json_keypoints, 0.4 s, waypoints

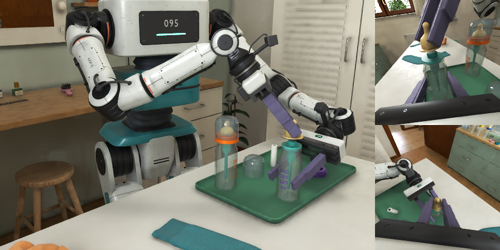R 579 86 982, 42 49 -77, 76 -64 0, 28. L 581 65 861, 12 -92 -37, -99 -13 0, 57. Base. Camera 1174 -562 1248, -82 49 -29, 52 86 -1
{"right": {"points": [529.3, 27.3, 1073.9, 560.9, 101.7, 982.0, 597.5, 70.8, 982.1]}, "left": {"points": [567.2, 175.7, 905.6, 543.1, 60.4, 860.7, 619.5, 70.2, 860.6]}, "base": [0.0, 0.0, 0.000]}

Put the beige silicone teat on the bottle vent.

{"right": {"points": [529.2, 26.5, 1068.6, 561.6, 101.0, 977.4, 596.8, 71.5, 977.3]}, "left": {"points": [567.2, 175.4, 905.3, 547.2, 60.7, 860.4, 615.5, 69.4, 860.4]}}
